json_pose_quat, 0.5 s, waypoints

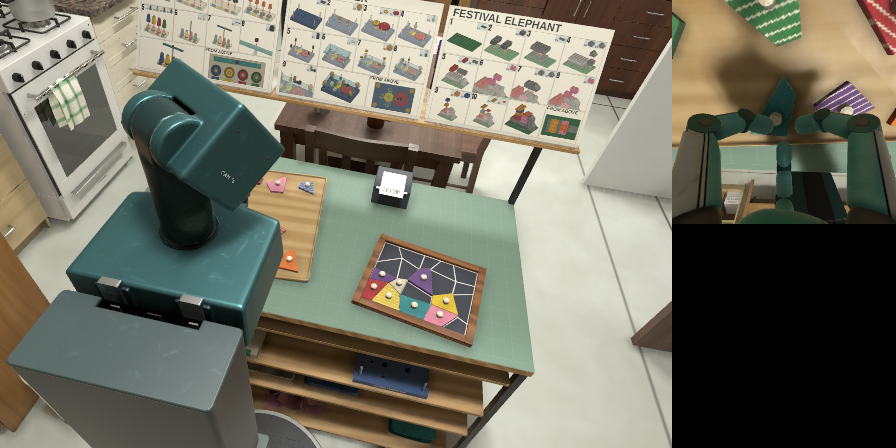R 441 186 46, 0 -1 -100, -45 -89 1, 29, tips 0 -22 136, 20 11 136, -20 11 136. Base. Camera -291 -212 965, 70 9 -71, 20 -98 8
{"arm": {"position": [0.441, 0.186, 0.046], "rotation": [0.003, 0.973, -0.229, 0.001], "gripper": 0.029, "thumb": [0.000, -0.022, 0.136], "index": [0.020, 0.011, 0.136], "middle": [-0.020, 0.011, 0.136]}, "base": [0.000, 0.000, 0.000]}

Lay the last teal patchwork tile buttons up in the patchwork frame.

{"arm": {"position": [0.437, 0.197, 0.036], "rotation": [-0.001, 0.977, -0.214, -0.002], "index": [0.019, 0.011, 0.136], "middle": [-0.020, 0.012, 0.137]}}
